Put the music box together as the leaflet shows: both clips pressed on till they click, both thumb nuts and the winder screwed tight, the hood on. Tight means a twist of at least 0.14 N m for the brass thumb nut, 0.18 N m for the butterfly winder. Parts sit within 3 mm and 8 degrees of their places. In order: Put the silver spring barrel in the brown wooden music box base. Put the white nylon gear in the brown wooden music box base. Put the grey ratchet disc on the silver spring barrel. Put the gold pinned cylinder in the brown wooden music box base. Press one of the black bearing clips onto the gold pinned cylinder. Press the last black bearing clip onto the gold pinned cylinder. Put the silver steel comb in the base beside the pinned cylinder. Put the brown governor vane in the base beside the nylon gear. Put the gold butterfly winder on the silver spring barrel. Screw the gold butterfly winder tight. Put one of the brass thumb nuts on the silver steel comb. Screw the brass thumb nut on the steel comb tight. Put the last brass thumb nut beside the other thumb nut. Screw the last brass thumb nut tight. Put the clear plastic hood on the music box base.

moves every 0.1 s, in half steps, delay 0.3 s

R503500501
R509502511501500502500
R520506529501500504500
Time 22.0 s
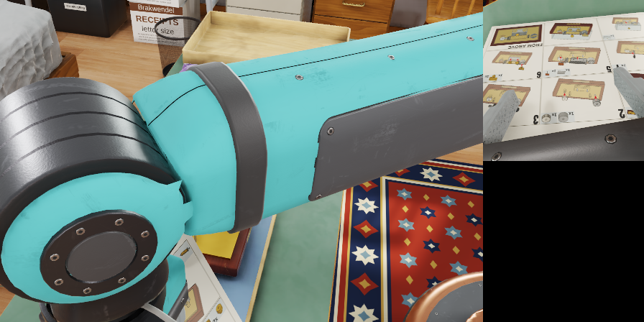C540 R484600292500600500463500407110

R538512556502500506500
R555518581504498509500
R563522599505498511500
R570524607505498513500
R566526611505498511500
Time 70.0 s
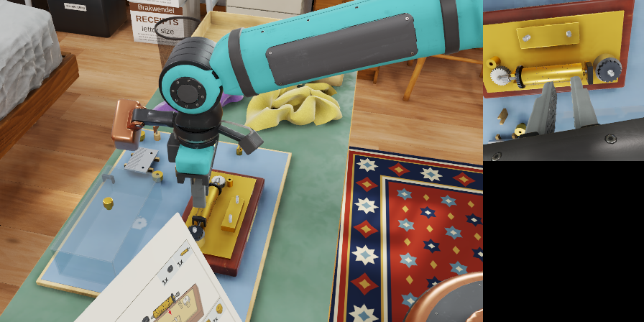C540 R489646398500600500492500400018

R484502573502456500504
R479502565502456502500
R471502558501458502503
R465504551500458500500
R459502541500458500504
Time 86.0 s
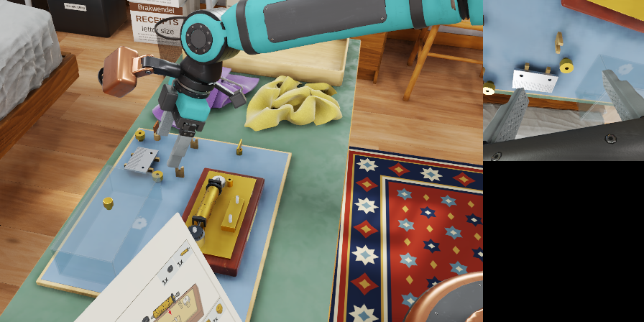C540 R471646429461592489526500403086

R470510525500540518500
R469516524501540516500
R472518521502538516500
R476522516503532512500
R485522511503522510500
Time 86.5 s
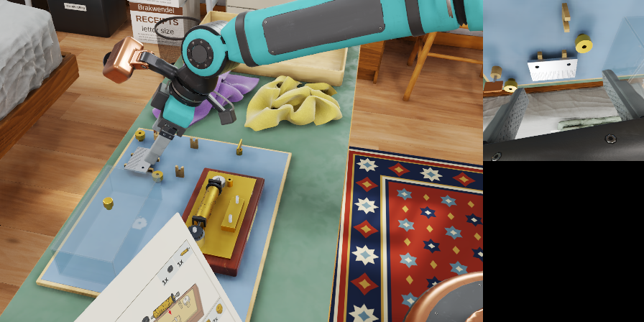C540 R463649435448585504492499400086

R493516504
hold
hold
hold
R498512501500502500500
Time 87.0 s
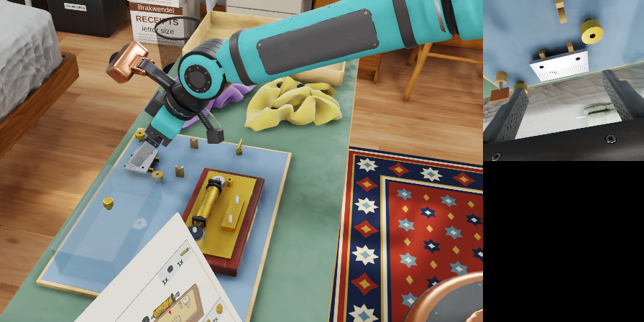C540 R460653437444582513476500403086

R494522502
R492534503
R491536502
R494530502
R496520501
R498510501
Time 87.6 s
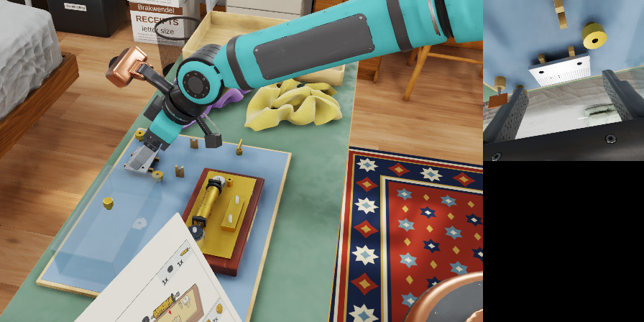C540 R459656438444582514475500403086

hold
hold
R502502499502500499474
hold
hold
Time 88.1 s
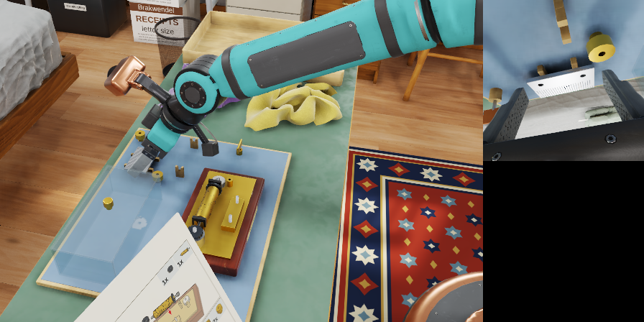C540 R457660438444582514475500403086

hold
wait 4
R503488500
R505474496
R516446485
R533426468
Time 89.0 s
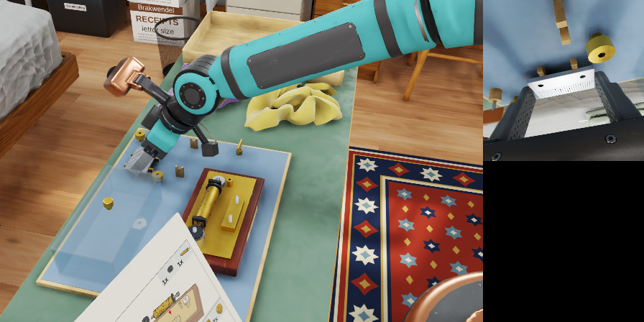C540 R457660438445582515475501403069

R555420450
R570430433
R580450423
R585464419
R588478417
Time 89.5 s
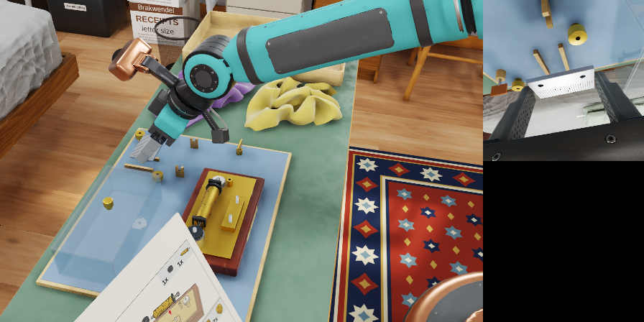C540 R465646430444582515475501403069

R589486416
R588494414
R589502416
R586512418
R581522424
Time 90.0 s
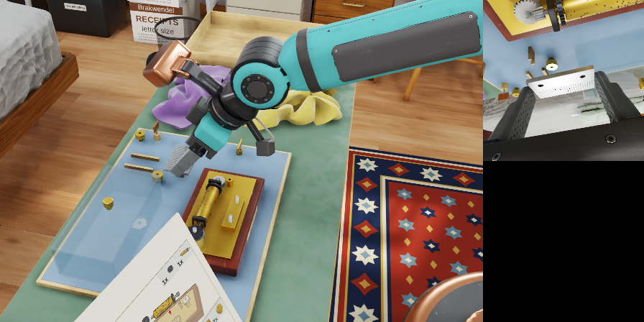C540 R482640414444582515475501403069

R561530442
R540532463
R520522483
hold
R503502498
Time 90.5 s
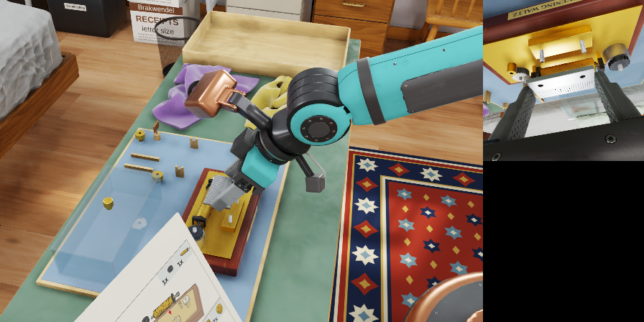C540 R500645397445582515475501403069

hold
hold
R503504500
R503508500500500503500
R502510499
R502510499
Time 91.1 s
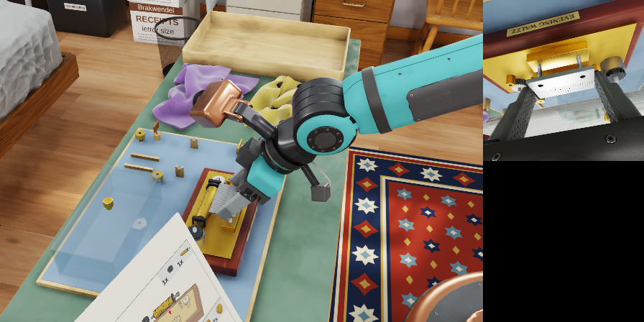C540 R500646396445582515475501403069

R500508500
R501508502
R503510500
R502510499
R502512499
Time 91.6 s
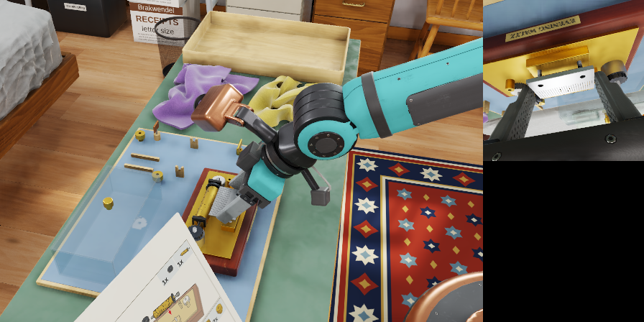C540 R500648396444581514475500403069

R502512499
R503512500
R503512500
R503510500
hold
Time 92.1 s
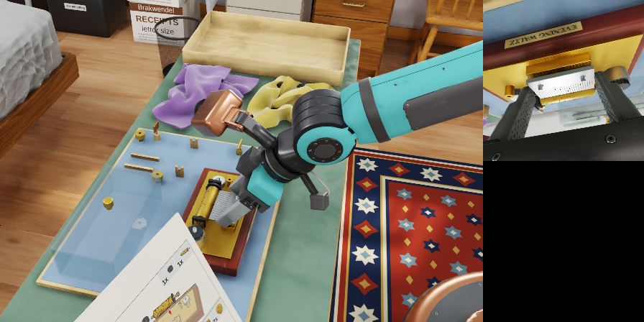C540 R500650396444581514475500403069

hold
R502504499500500500510
hold
hold
hold
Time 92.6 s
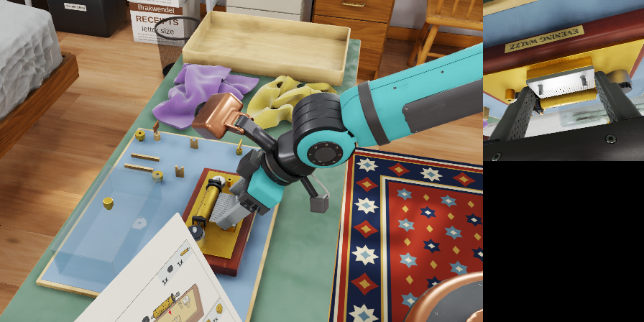C540 R500652396444581515475500403069

R503498500
R501490502
R499480506
R486472525
R472468549500500500490
R455472574
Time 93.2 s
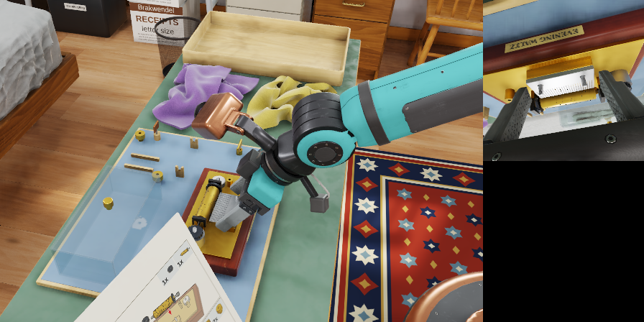C540 R500651396444581515475500403079

R447480590500500500487
R441488599
R441492601500500500490
R442496603
R442498603501500502491
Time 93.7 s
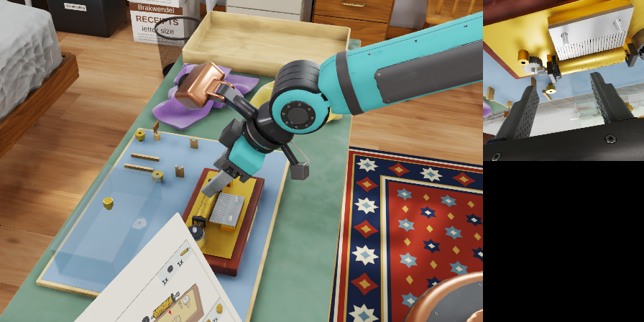C540 R492645410444582514476500403060

R441498603
R440500601
R440504601
R440508601
R442512597
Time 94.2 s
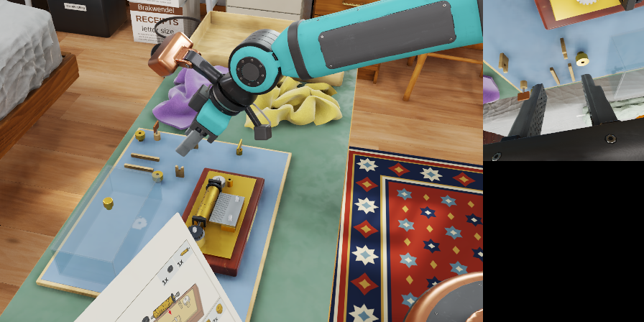C540 R479644432444582514476500403041

R448514591
R459518570
R474518549
R488512524
R494506509
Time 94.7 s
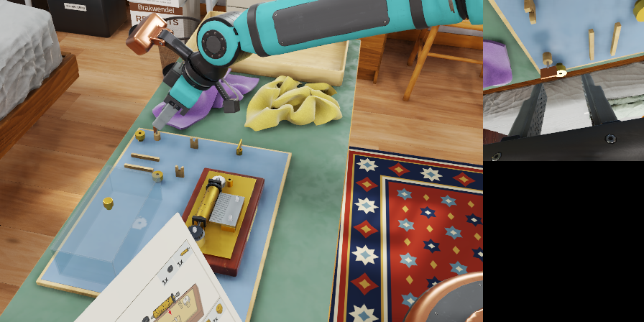C540 R466646454444582514476500403041

hold
hold
R502500499
R502502499
R499510498500498500500
R494520499500496500500
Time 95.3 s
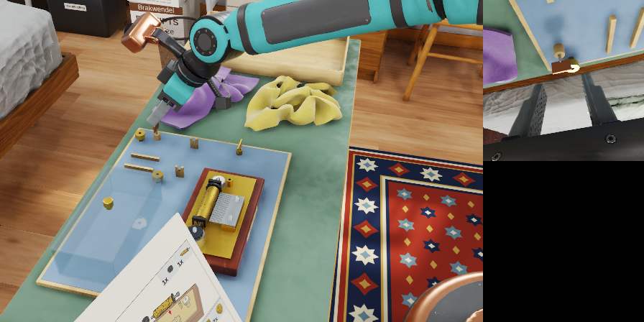C540 R463648459444581514476500403041

R493530500
R491532501
R493528500
R496520501
R499512498
hold
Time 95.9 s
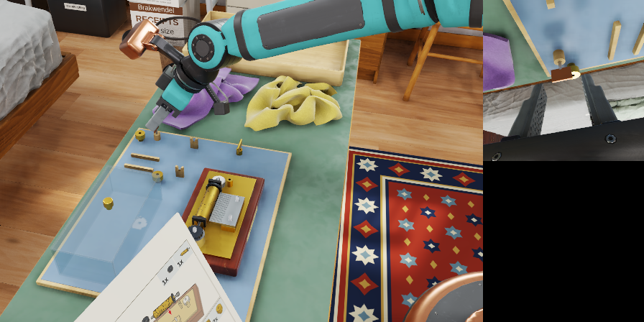C540 R461653459444581513477500403041

R502502499
hold
R502500499500500500473
R502500499
hold
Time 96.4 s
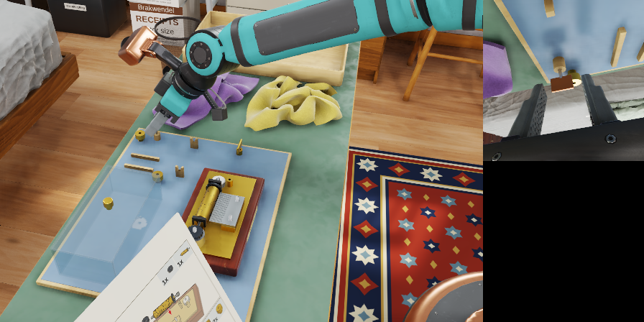C540 R461655459444581513477500403041

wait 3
R502492499
R502484499
R502474499
R505468497
R519458479
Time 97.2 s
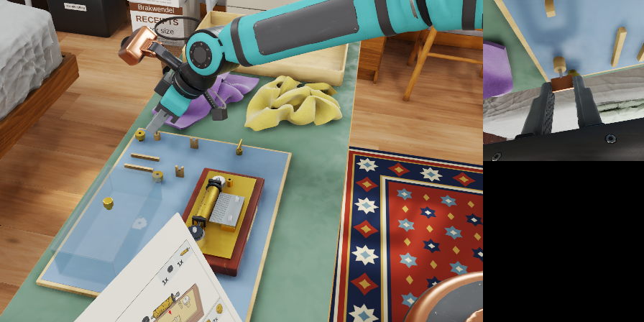C540 R461655459444582513477500403023

R540452456
R563456430
R579466414
R586478404
R589486401
